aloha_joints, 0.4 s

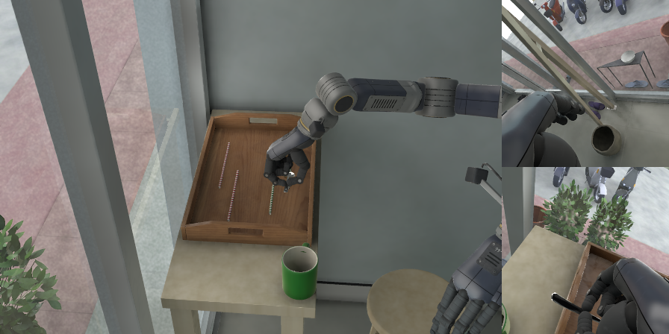R joints 74 74 -63 71 56 -76 41, 533 -556 182, 11 24 -96, 67 -74 -11, 0, tips 17 38 106, 19 53 108, 7 44 70, -10 41 62, -21 40 56. L joints -4 90 -59 65 42 -99 54, 590 -56 305, 0 0 -100, -100 0 0, 96, tips 15 12 123, 21 -106 124, 4 -106 125, -13 -107 122, -28 -104 102. Torso joints 655. Camera 1183 243 1088, -44 -63 -64, -80 59 -3
[-0.063, 1.571, -1.032, 1.136, 0.739, -1.721, 0.950, 1.00, 0.015, 0.012, 0.123, 0.021, -0.106, 0.124, 0.004, -0.106, 0.125, -0.013, -0.107, 0.122, -0.028, -0.104, 0.102, 1.297, 1.287, -1.097, 1.234, 0.974, -1.330, 0.717, 0.00, 0.017, 0.038, 0.106, 0.019, 0.053, 0.108, 0.007, 0.044, 0.070, -0.010, 0.041, 0.062, -0.021, 0.040, 0.056, 0.655]

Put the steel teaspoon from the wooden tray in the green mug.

[-0.063, 1.571, -1.032, 1.137, 0.738, -1.720, 0.950, 1.00, 0.015, 0.012, 0.123, 0.021, -0.106, 0.124, 0.004, -0.106, 0.125, -0.013, -0.107, 0.122, -0.028, -0.104, 0.102, 1.238, 1.215, -1.062, 1.368, 0.985, -1.303, 0.978, 0.00, 0.018, 0.041, 0.105, 0.019, 0.049, 0.105, 0.007, 0.044, 0.069, -0.010, 0.041, 0.061, -0.021, 0.040, 0.056, 0.655]
